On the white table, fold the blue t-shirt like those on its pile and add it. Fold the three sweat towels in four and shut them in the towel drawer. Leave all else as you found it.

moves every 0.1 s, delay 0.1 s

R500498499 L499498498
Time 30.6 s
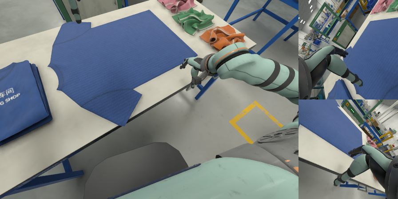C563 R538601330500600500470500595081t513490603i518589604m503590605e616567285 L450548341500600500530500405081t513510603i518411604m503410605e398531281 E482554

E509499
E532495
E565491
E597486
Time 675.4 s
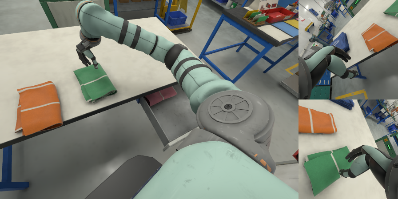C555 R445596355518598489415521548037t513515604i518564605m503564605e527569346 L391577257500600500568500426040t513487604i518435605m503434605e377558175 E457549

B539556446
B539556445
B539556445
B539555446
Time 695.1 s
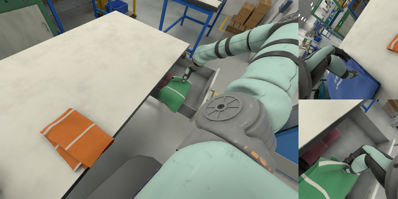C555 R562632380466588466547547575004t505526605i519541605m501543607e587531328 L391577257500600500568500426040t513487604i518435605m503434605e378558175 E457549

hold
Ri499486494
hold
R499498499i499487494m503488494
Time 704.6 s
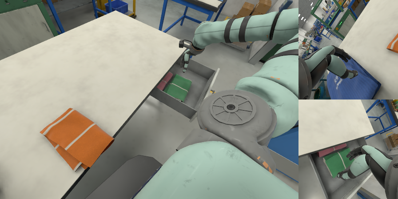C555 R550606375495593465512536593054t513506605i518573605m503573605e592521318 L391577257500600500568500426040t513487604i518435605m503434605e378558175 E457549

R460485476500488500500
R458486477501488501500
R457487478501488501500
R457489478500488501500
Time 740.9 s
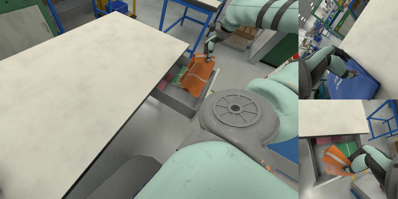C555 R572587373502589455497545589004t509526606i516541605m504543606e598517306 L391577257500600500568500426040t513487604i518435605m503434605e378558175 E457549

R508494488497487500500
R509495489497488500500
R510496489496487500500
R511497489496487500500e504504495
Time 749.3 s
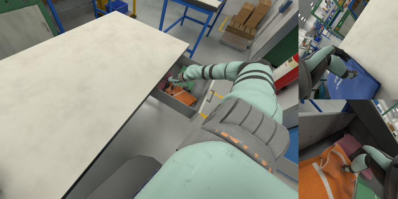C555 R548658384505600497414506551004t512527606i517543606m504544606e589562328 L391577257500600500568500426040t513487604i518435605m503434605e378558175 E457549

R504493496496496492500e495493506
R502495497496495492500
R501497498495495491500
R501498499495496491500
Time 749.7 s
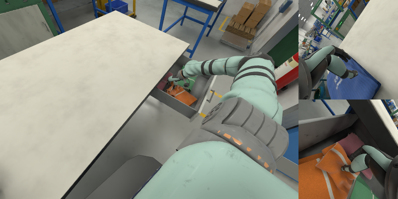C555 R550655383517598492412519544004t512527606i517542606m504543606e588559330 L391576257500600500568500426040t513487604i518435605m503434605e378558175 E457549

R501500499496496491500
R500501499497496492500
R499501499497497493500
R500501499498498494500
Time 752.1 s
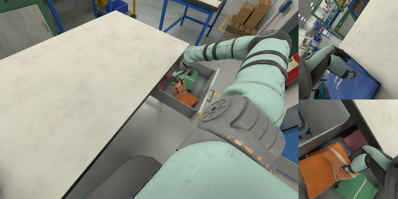C555 R559639378546586479422551536004t512526606i517542605m504542606e585543332 L391576257500600500568500426040t513487604i518435605m503434605e378558175 E457549

R503486497499501497500
R503486498499501497500
R502487497499501497500
R502490497499501498500
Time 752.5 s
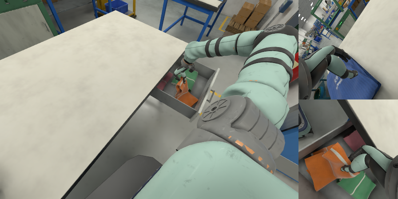C555 R560633377549584476425555537004t512526606i517542605m504542605e586539331 L391576257500600500568500426040t513487604i518435605m503434605e378558175 E457549

R501492499499500499500
R501495499499500499500
hold
hold
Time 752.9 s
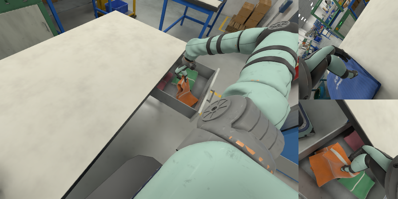C555 R561630377551582475426557536004t512526606i517542605m504542605e586537331 L391576257500600500568500426040t513487604i518435605m503434605e378558175 E457549

hold
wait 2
R501494498
R503489497
R505485495500501500500
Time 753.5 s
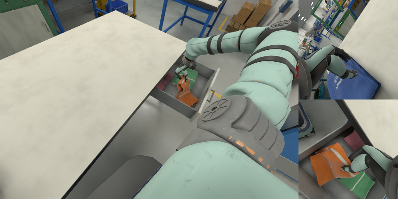C555 R561629376551582475426557536004t512526606i517542605m504542605e586537330 L391576257500600500568500426040t513487604i518435605m503434605e378558175 E457549

R506482494
R507478494500501499500
R507476494500501499500
R506475494500501500500
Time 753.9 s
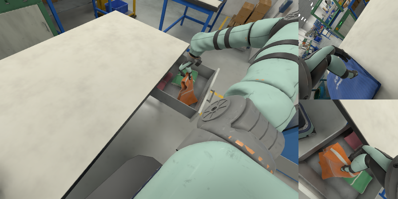C555 R564620374551582474427557538004t512526606i517542605m504542605e587527326 L391576257500600500568500426040t513487604i518435605m503434605e378558175 E457549

R504475495499501500500
R503476496499501500500
R502476496500501500500
R500474496500502500500
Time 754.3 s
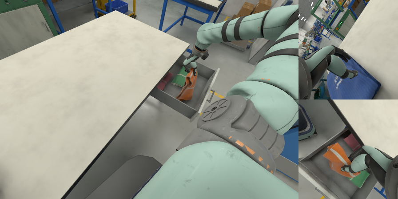C555 R565610372550582473428557539004t512526606i517542605m504542605e587520322 L391576257500600500568500426040t513487604i518435605m503434605e378558175 E457549

R498472496499502499500
R496471496
R495471495e502491492
R494472494499501499500
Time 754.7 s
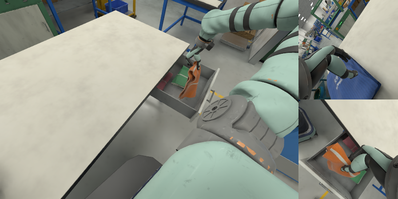C555 R564599371550582472429558540004t512526606i517542605m504542605e587515319 L391577257500600500568500426040t513487604i518435605m503434605e378558175 E457549

R493475493
R492479493500501500500
R491483493500501500500
R490488492499502499500
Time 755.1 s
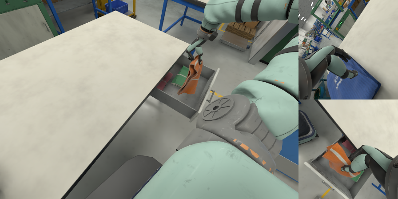C555 R560589369550582471429558541004t512526606i517542605m504542605e588511316 L391577257500600500568500426040t513487604i518435605m503434605e378558175 E457549

R489493491
R487495489499501499500
R484495487
R481495487
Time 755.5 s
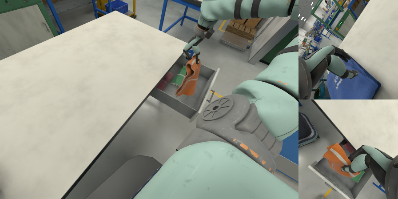C555 R555587365551580469431560541004t512526606i517542605m504542605e587509315 L391577257500600500568500426040t513487604i518435605m503434605e378558175 E457549

R479496486499501499500
R478497485
R477497485
R477497485500501500500
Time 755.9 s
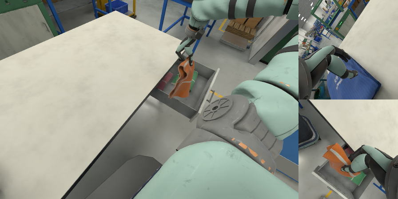C555 R545586359552579469432561541004t512526606i517542605m504542605e586509316 L391577257500600500568500426040t513487604i518435605m503434605e378558175 E457549

R478498486499502499500
R478498487
R479499488
R479499489
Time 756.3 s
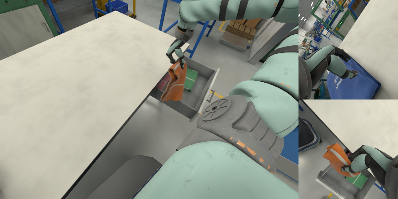C555 R535585353552579467434562542004t512526606i517541605m504542605e586513319 L391577257500600500568500426040t513487604i518435605m503434605e378558175 E457549

R479500489
R479501490
R480502490
R481502491
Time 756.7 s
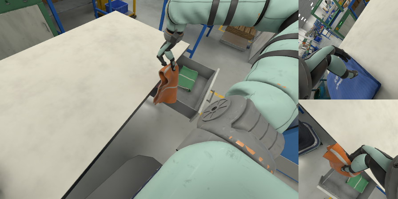C555 R525586349552579467434562542004t512526606i517541605m504542605e585522326 L391577257500600500568500426040t513487604i518435605m503434605e378558175 E457549

R483502492
R487501493
R491501495
R496500497
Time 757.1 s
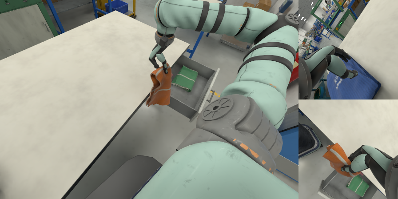C555 R518588346552579467433562542004t512526606i517541605m504542605e583534332 L391577257500600500568500426040t513487604i518435605m503434605e378558175 E457549

hold
hold
hold
hold
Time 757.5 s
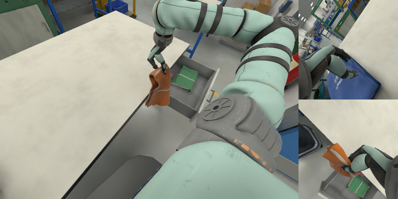C555 R517588346552579467433562542004t512526606i517541605m504542605e582536333 L391577257500600500568500426040t513487604i518435605m503434605e378558175 E457549

hold
R502499499
hold
hold
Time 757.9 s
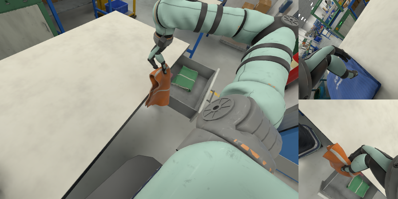C555 R518588346552579467433562542004t512526606i517541605m504542605e582536333 L391577257500600500568500426040t513487604i518435605m503434605e378558175 E457549

hold
hold
hold
hold
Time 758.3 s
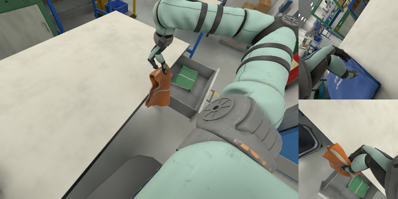C555 R518588346552579467433562542004t512526606i517541605m504542605e582535333 L391577257500600500568500426040t513487604i518435605m503434605e378558175 E457549

hold
hold
hold
hold
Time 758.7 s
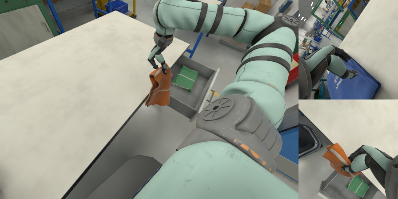C555 R518588346552579467433562542004t512526606i517541605m504542605e582535333 L391577257500600500568500426040t513487604i518435605m503434605e378558175 E457549

hold
hold
hold
R498499500
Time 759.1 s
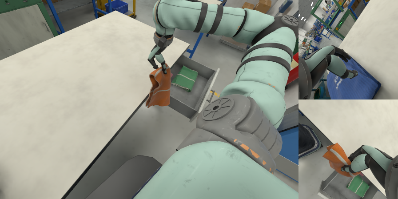C555 R518588346552579467433562542004t512526606i517541605m504542605e582535333 L391577257500600500568500426040t513487604i518435605m503434605e378558175 E457549

R494501502
R490502505501500501500
R488503506
R486504507501500501500
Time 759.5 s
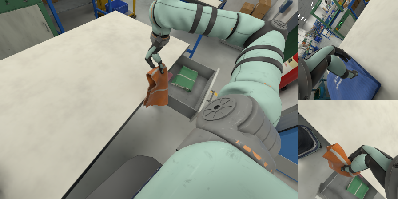C555 R514589348551579467433561543004t512526606i517541605m504542605e580539335 L391577257500600500568500426040t513487604i518435605m503434605e378558175 E457549

R484505507
R484506507501500501500
R484505508501500502500
R484505508501500502500
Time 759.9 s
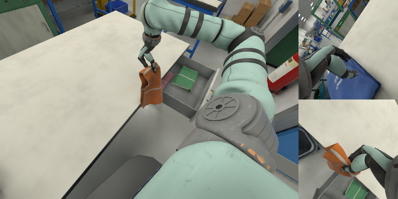C555 R507592351550580468432559543004t512526606i517541605m504542605e574547340 L391577257500600500568500426040t513487604i518435605m503434605e378558175 E457549

R485506508502500501500
R485507508
R485507509501500501500
R485507509501500502500
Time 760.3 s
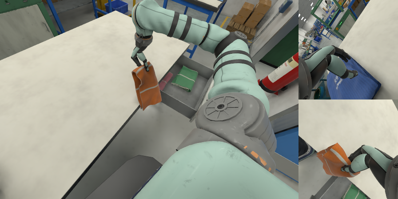C555 R500596356549581469431558544004t512526606i517542605m504542605e567552343 L391577257500600500568500426040t513487604i518435605m503434605e378558175 E457549

R486507508501500502500
R486507508
R486508509501500501500
R486508509502500501500
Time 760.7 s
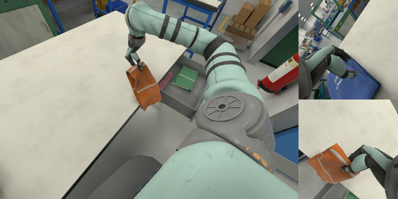C555 R493600360547583469430556544004t512526606i517542605m504542605e560557345 L391577257500600500568500426040t513487604i518435605m503434605e378558175 E457549

R485508508502500502500
R485509508
R486509508
R487509508501500501500
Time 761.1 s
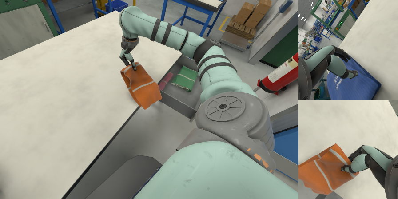C555 R486605364546584470429555545004t512526606i517542605m504542606e554562346 L391577257500600500568500426040t513487604i518435605m503434605e378558175 E457549

R486508509
R486508508501500502500
R486509508502500502500
R487510508e483514498
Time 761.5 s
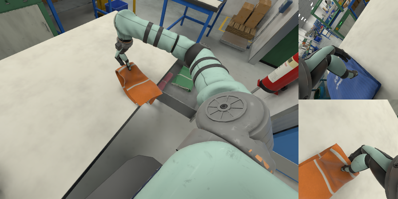C555 R479609369544585471428553545004t512526606i517542605m504542606e547566346 L392577257500600500568500426040t513487604i518435605m503434605e378558175 E457549

R487509508501500501500
R486509508501500502500
R486509508
R486509508502500501500
